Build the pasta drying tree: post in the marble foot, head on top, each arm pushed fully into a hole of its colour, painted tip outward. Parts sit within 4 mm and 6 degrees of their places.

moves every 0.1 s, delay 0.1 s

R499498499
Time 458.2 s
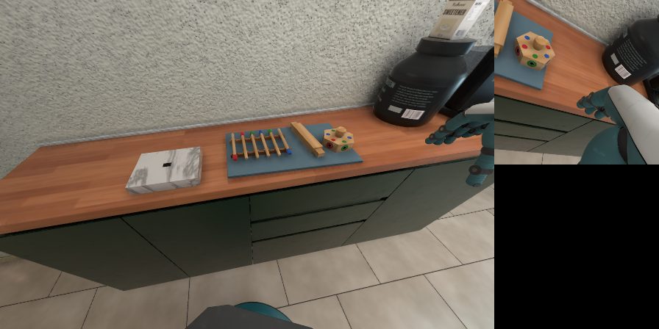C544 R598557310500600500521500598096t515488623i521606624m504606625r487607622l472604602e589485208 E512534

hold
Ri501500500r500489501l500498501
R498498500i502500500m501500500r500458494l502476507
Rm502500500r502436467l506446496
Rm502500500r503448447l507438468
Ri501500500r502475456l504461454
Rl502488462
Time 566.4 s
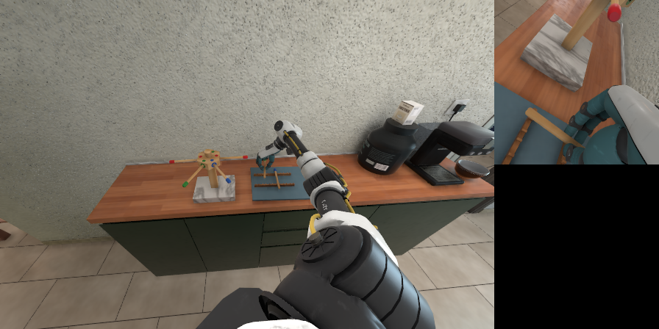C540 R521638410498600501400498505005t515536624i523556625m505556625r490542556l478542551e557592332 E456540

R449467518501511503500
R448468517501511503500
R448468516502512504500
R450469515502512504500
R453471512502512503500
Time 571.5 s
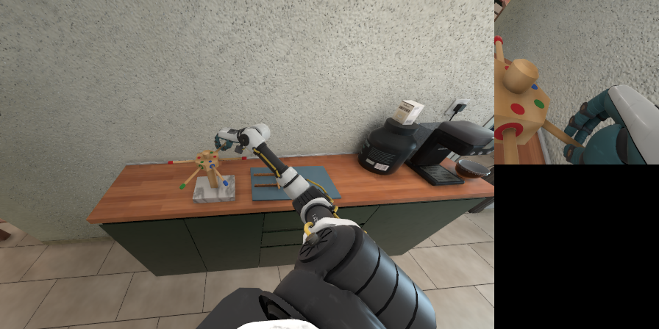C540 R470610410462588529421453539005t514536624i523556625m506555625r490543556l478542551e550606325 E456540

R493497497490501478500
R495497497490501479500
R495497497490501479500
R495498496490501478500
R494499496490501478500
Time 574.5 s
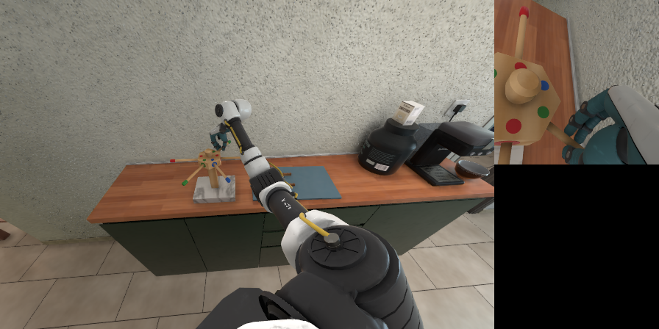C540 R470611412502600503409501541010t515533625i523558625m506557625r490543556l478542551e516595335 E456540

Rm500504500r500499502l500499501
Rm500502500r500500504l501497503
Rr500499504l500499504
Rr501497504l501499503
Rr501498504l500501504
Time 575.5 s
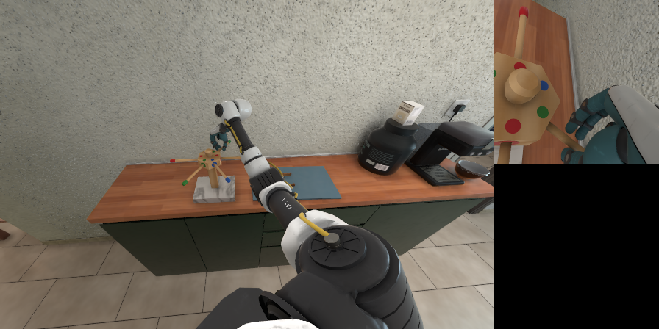C540 R470611412502600503409501541016t515531625i524562625m506562625r490540565l479539559e516595335 E456540

R505483498500498500500
R514476499500496499500
R529478499500494499500
R545487499499491498500
R555504498498489498500
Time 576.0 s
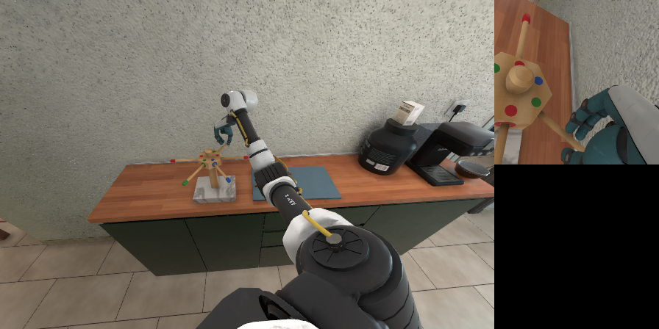C540 R478603412503600503407502536016t515531625i524562625m506562625r490540566l479539559e520591337 E456540

R555522497498489498500
R550536495497490497500
R548540495497491497500
R548538494498491497500
R551535493499490497500
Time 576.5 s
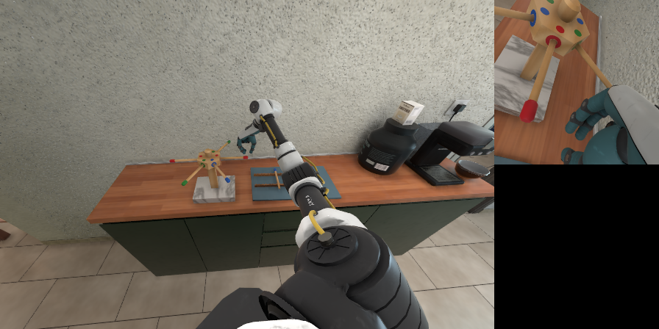C540 R504617411508600500402508518016t515531625i524562625m506562625r490540566l479539559e541591337 E456540

R551534492499490497500
R550534491499491497500
R545532490499492498500
R538528490500494498500
R531525491500495499500
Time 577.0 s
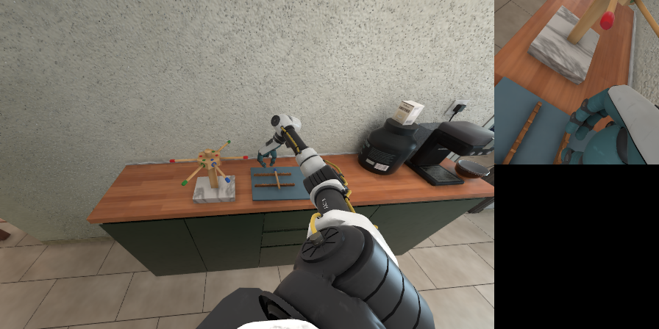C540 R528635408512599500401512502016t515531625i524562625m506562625r490540566l479539559e557591332 E456540

R527524492500496499500
R520520494500497499500
R512516496
R504510497
hold
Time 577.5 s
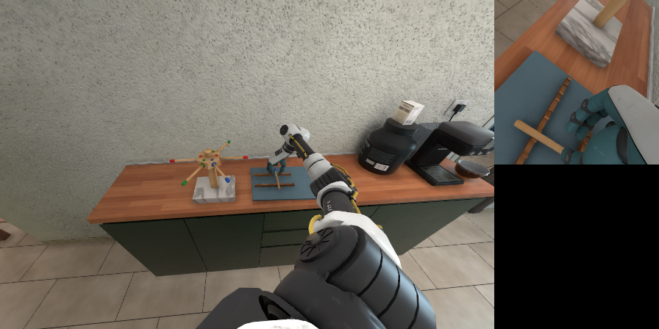C540 R539647406513599500401513497016t515531625i524562625m506562625r490540566l479539559e562591330 E456540

hold
hold
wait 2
R500502498
R501507497
R501514497
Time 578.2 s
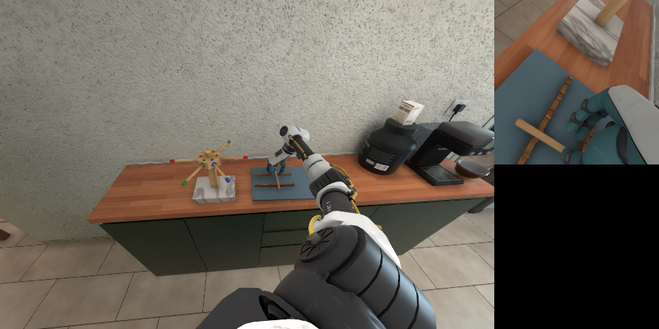C540 R539648406514599500401514497016t515531625i524562625m506562625r490540566l479539559e561592330 E456540

R502517497
R501515498
R501509498t500506500i500495500m500495500
R500504498501500500500
Rt500506500i500495500m500495500
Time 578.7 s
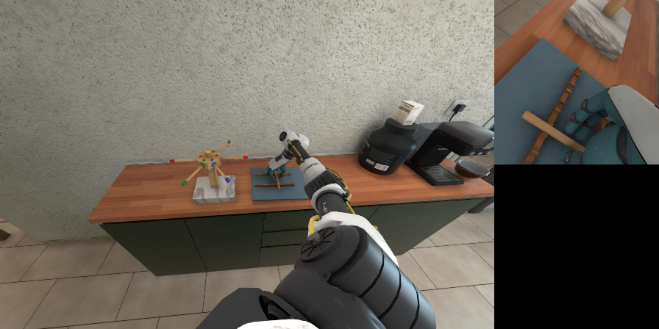C540 R540655405513599500401513497015t515532625i524561625m506561625r490540566l479539559e558594330 E456540

Ri500495500m500495500
Rt500504498i500498499m500498499
Rt501511496i499496498m500496497r500501498l500501498
Rt502518493i498494497m500494496r500500497l500500497
R499498498t502518493i498492497m500492496l501500497
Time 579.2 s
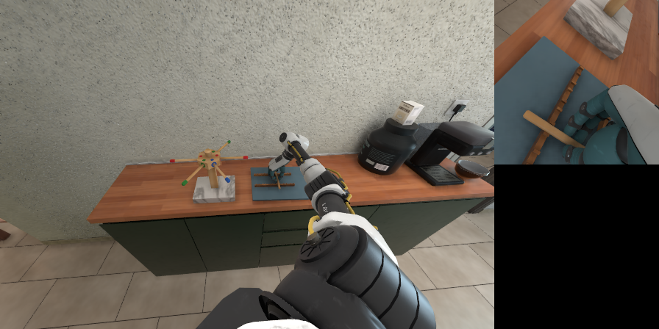C540 R540656406514599501401514497007t515536624i524557625m506557625r490540566l479539559e558594330 E456540

R499495498t502517494r500500497l501500497
R499490497r500500497
R499479497l500500498
R499467497r500500497l500500498
R496455495501501498500
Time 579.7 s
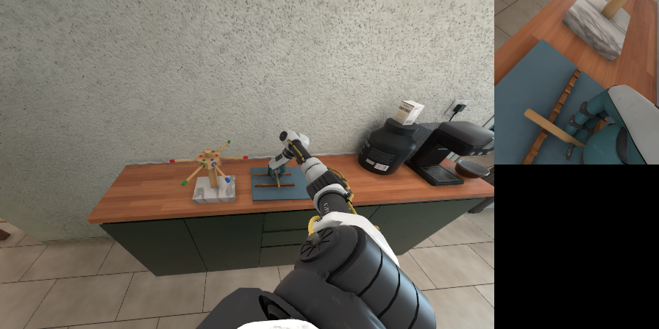C540 R540653405514599501401514497005t515537624i523557625m507557625r491540561l479539555e561593330 E456540

R490447489500500496500t501515495r500500497l500501498
R485442483500500495500
R481439481500500494500
R480439480500500494500r499501499l500501499
R480439480500500494500
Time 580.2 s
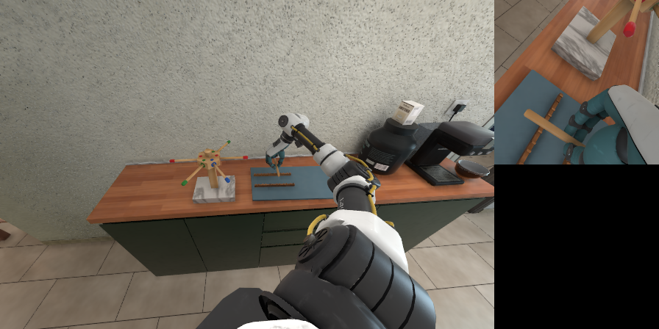C540 R535627400521598502402521497005t515537624i523557625m507557625r491540558l479540552e573582328 E456540

R482445482500500494500
R484453485499500495500t502516494r500502499l500501499
R488465489499500497500
R492476492500500498500
R496486495
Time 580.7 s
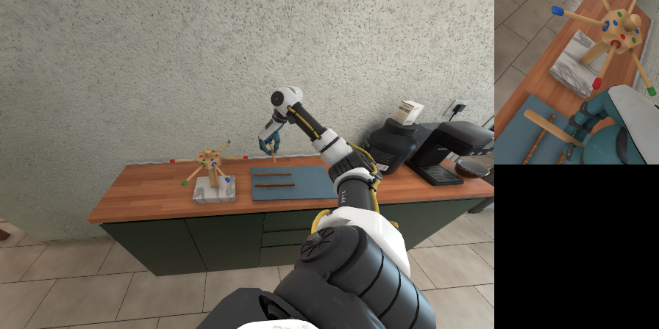C540 R527602393529596502404529497005t515537624i523557625m507557625r490542556l478542551e571577331 E456540

hold
hold
hold
hold
B500499501
B501495509
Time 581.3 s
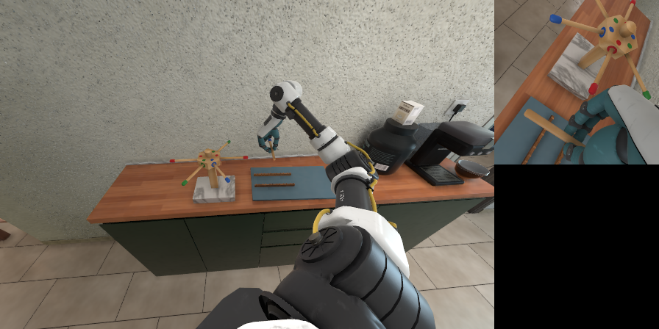C540 R526598392530595502405530497005t515537624i523557625m507557625r490542556l478542551e570577332 E456540

B503488523
B505479539
R500500503499500499500 B507471553
B509464565
B511461572
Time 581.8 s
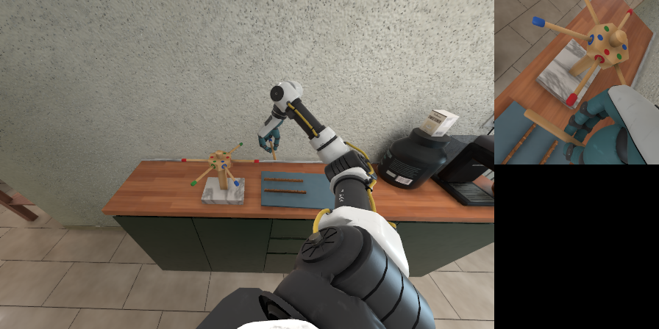C540 R527598393531595501405531497005t515537624i523557625m507557625r490542556l478542551e569578334 E456540

B511460573
B510463569
B509467563
B507473551
B505481536
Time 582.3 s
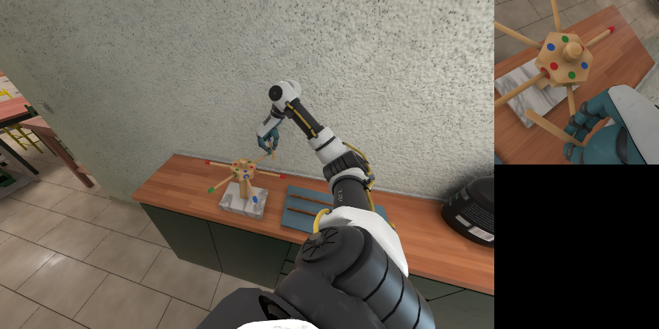C540 R525598391531595501405531497005t515537624i523557625m507557625r490542556l478542551e569578328 E456540

B502490519
hold
hold
hold
hold
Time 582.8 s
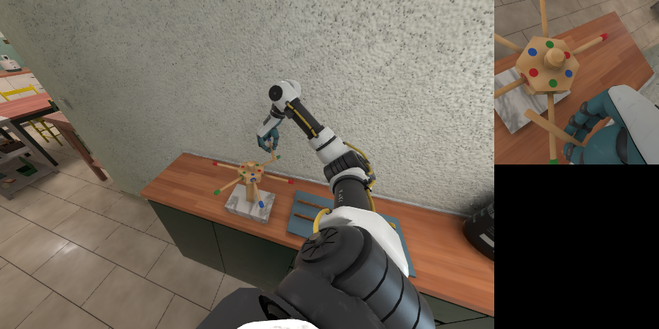C540 R526598391531595502405531497005t515537624i523557625m507557625r490542556l478542551e569577332 E456540

hold
hold
hold
hold
hold
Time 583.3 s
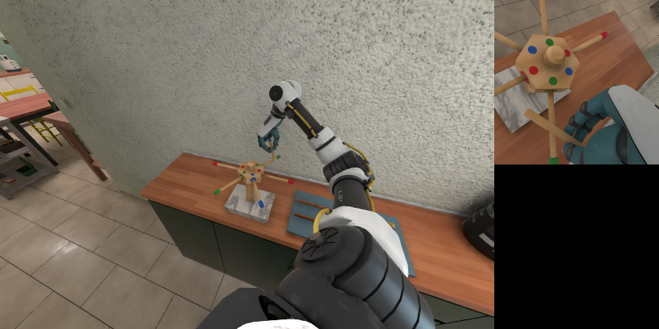C540 R526598392531595501405531497005t515537624i523557625m507557625r490542556l478542551e569578332 E456540

R495498500500499502500
R489500503500498504500t502515495m499491496r500501499
R478501508500497509500
R469503513499496513500
R461508516498494515500
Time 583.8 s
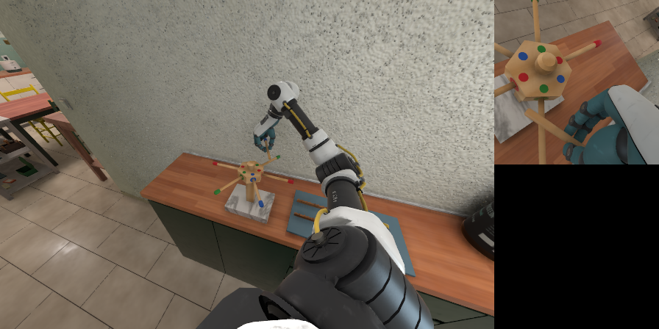C540 R520599395522597502403523494005t515537624i523557625m507557625r490543556l478542551e564580334 E456540

R458515515498493514500
R460518511499494512500
R468517506500495509500
R479514502500497506500
R489512500500498503500
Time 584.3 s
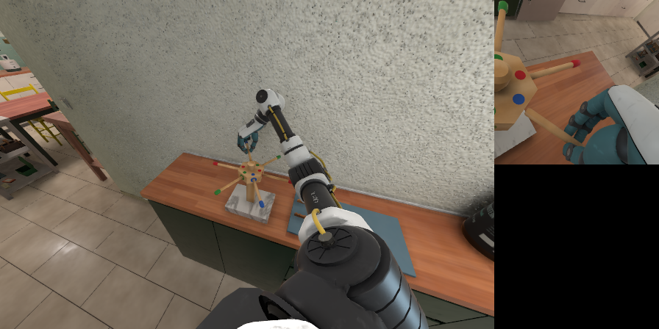C540 R501608401502600500401502483005t515537624i523557625m507557625r490543556l478542551e546588337 E456540

R497509499
R499505498
R500501498
hold
R500498498
hold
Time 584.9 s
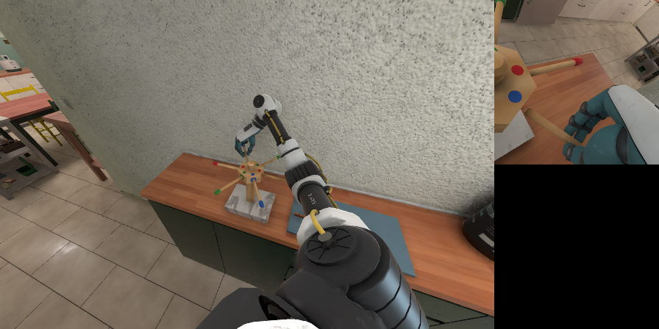C540 R499611401500600500402500482005t515537624i523557625m507557625r490543556l478542551e544589337 E456540

hold
R500498497500499500500
R501498496499497500500
R501498495
R501498494
R501498493
R501497493
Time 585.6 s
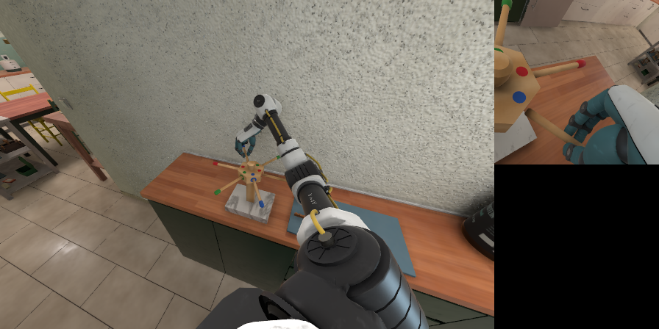C540 R499611400500600499402500480005t515537624i523557625m507557625r490543556l478542551e544589337 E456540

R501497492501500500500
R502496491502500501500
R502495491503500501500
R502495490503500501500
R501496490503500500500
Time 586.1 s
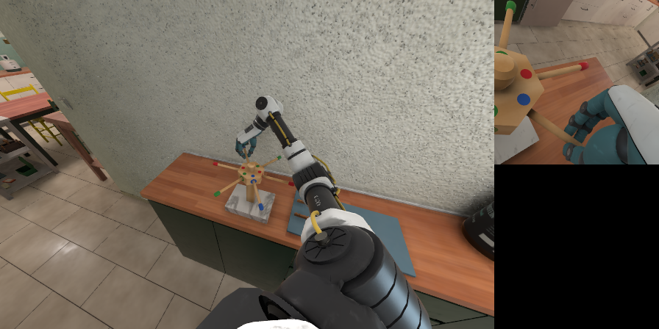C540 R500611397500600501402500480005t515537624i523557625m507557625r490543556l478542551e550590335 E456540

R501496491502500500500
hold
hold
hold
R501498496501501500500
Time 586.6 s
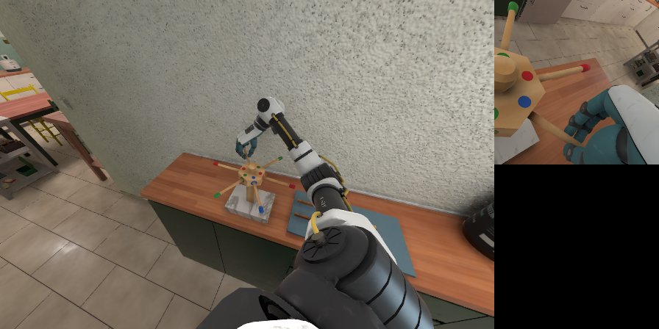C540 R500610395499600504402500480005t515537624i523557625m506557625r490543556l478542551e555590333 E456540

R501498496502502500500
R502497496502503501500
R503497495501503501500
R502498493
R501499491
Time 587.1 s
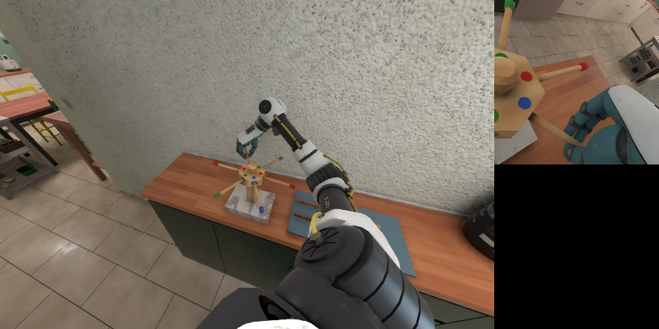C540 R501609394498600507401500483005t514537624i523557625m506557625r490543556l478542551e560588332 E456540

R500499491
R501498492
R501498494
hold
hold
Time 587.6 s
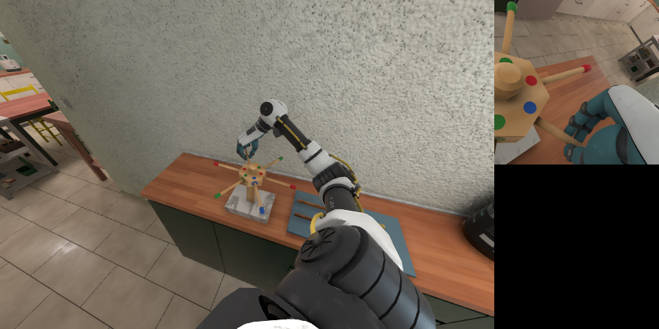C540 R501609392499600507401500484005t514537624i523556625m506557625r490543556l478542551e564587331 E456540

R501498496501501500500
R501498496501502500500
R502498494501502500500
R502498493501502500500
R502498492
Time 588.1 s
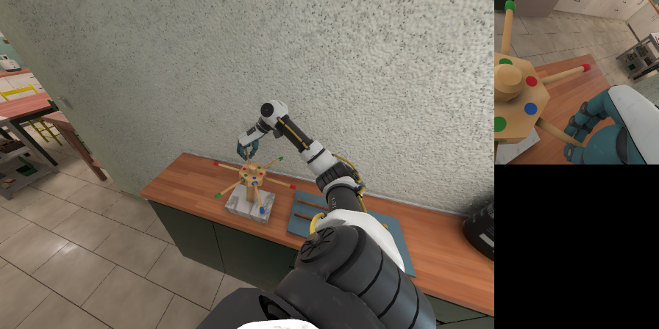C540 R502609392499600508401500486005t514537624i523556625m506557625r490543556l478542551e566586330 E456540

R501498491t505515495
R501499490
R501499490
R501499490
R500498492
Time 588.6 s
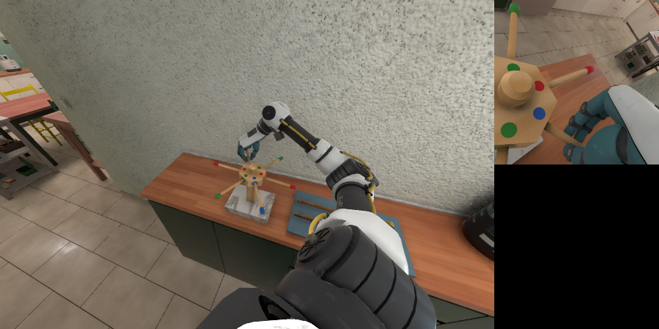C540 R502609389499600509401500487005t514537624i523556625m506557625r490543556l478542551e572582328 E456540

R500499494
hold
R500498496
hold
hold
R500499497499500500500
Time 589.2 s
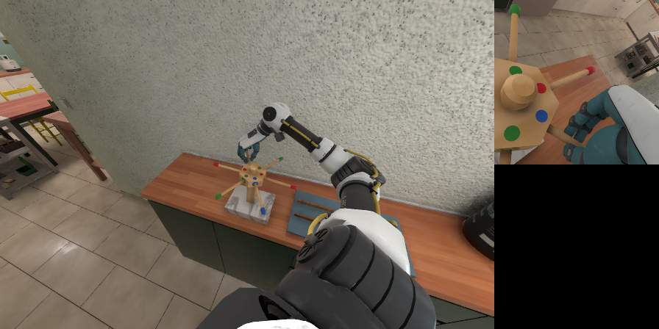C540 R502609388499600509401500487005t514537624i523556625m506557625r490543556l478542551e574580328 E456540

R499499499
R498500502498500499500
R498501504497500499500
R497501506497500499500i499494498
R497501507497500499500
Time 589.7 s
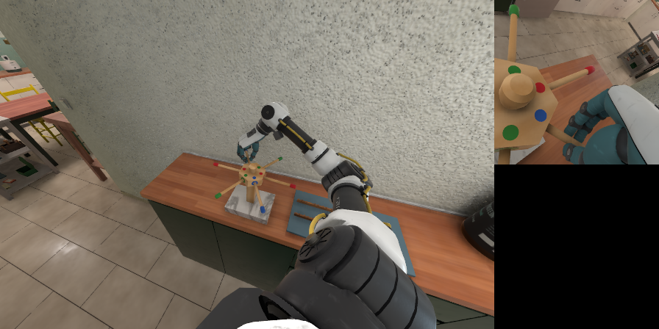C540 R502610390499600506401500487005t515537624i523556625m507557625r490543556l478542551e569584330 E456540

R497501506498500499500
R498500504499500499500
hold
R499498499500501499500
hold
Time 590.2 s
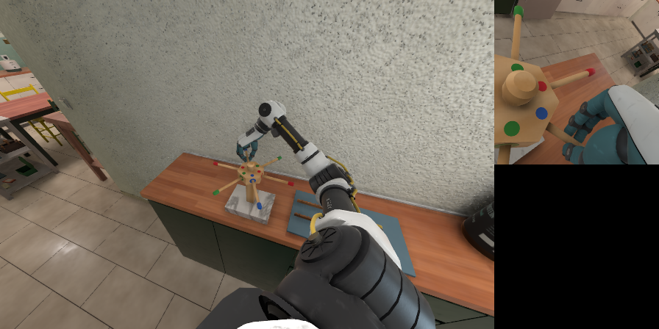C540 R501611392501600503401501487005t516537624i523557625m507557625r490543556l478542551e561589332 E456540

hold
hold
R500498499500498501500
R499498499500497501500
R499498499500496501500
R499498499500496501500
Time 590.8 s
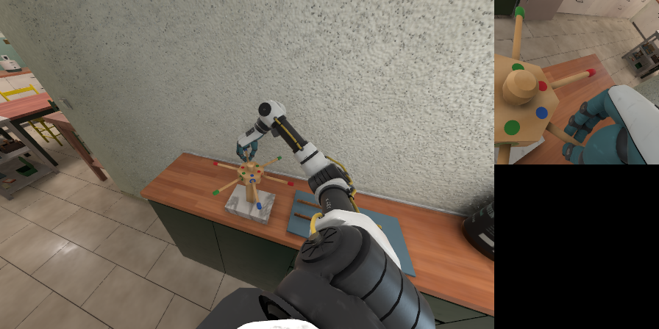C540 R501611392500600503401501485005t516537624i523557625m507557625r490543556l478542551e560589332 E456540

hold
hold
Rt501515495
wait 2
R500498498501499501500
R500497498501497501500
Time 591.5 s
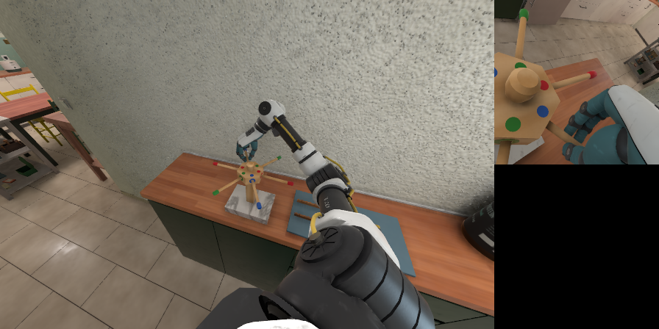C540 R501611392499600502402500481005t516537624i524557625m507556625r490543556l478542551e559589332 E456540

R500497498500496502500
R500498498500496502500
R500498498
hold
hold
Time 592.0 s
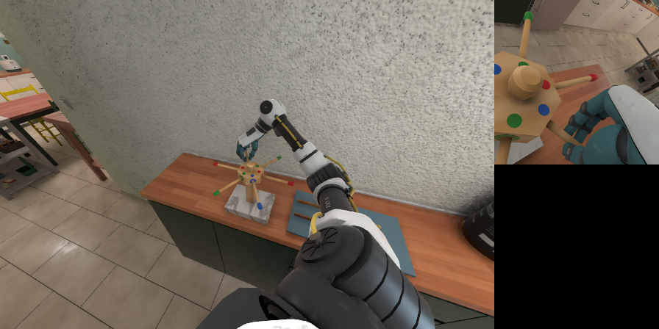C540 R501611392497600503403498476005t516537624i524558626m507556625r490543556l478542551e559589332 E456540

R500498499500499500500
R500498499500498501500
R500498499500498501500
R500498499500498501500
Rt500514495i499492497
hold
